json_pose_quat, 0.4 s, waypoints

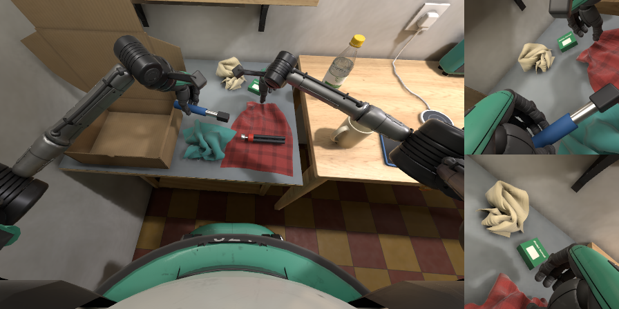R 611 -109 71, 5 -1 -100, 99 -9 5, 30, tips 15 24 124, 21 70 126, 4 69 125, -13 70 121, -27 72 110. L 493 124 139, -8 3 -100, -95 30 9, 19, tips 15 -30 125, 21 -63 125, 4 -64 125, -12 -63 121, -28 -61 109. Base. Head 0 55. Camera 129 0 542, 45 0 -89, 0 -100 0
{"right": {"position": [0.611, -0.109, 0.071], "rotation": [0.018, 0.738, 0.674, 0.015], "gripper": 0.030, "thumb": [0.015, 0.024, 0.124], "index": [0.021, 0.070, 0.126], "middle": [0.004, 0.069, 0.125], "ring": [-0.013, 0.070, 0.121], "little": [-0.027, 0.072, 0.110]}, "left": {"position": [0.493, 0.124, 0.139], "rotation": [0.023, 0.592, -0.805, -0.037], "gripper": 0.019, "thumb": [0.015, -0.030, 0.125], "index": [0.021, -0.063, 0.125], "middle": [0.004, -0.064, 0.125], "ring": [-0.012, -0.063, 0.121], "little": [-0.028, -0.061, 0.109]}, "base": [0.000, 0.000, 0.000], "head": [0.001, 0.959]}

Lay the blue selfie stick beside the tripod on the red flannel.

{"right": {"position": [0.575, -0.114, 0.077], "rotation": [0.048, 0.726, 0.685, 0.048], "gripper": 0.020, "thumb": [0.015, 0.029, 0.124], "index": [0.021, 0.064, 0.126], "middle": [0.004, 0.064, 0.125], "ring": [-0.013, 0.066, 0.121], "little": [-0.027, 0.067, 0.110]}, "left": {"position": [0.493, 0.123, 0.140], "gripper": 0.004, "thumb": [0.016, -0.050, 0.118], "index": [0.021, -0.050, 0.121], "middle": [0.004, -0.059, 0.123], "ring": [-0.013, -0.060, 0.120], "little": [-0.028, -0.060, 0.109]}}
